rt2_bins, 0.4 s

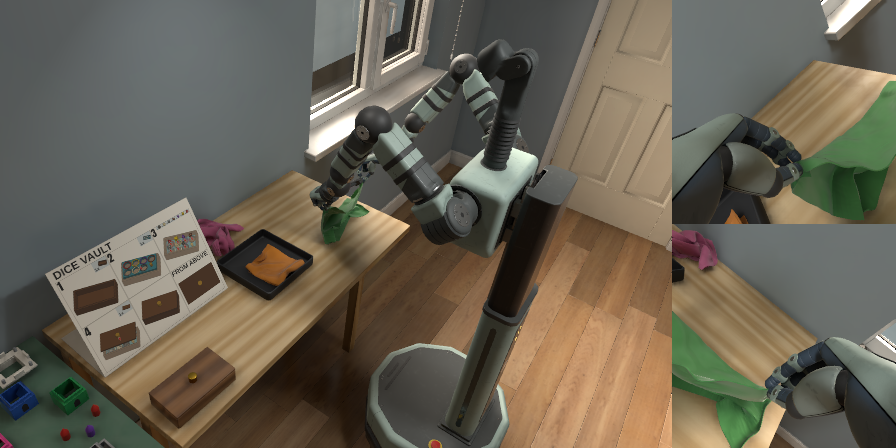R 506 -125 145, -1 29 -96, 100 3 0, 0, tips 13 38 102, 20 43 105, 4 41 103, -8 36 47. L 515 88 143, -3 -26 -96, -99 16 -1, 0, tips 13 -36 103, 20 -46 104, 6 -45 104, -8 -36 47. Base. Camera -263 1276 1194, 41 -67 -62, -82 -57 8

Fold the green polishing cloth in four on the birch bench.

0 132 127 150 135 129 131 255 128 128 128 128 128 128 128 128 128 128 128 128 132 132 151 120 130 132 255 128 128 128 128 128 128 128 128 128 128 128 128 128 128 128
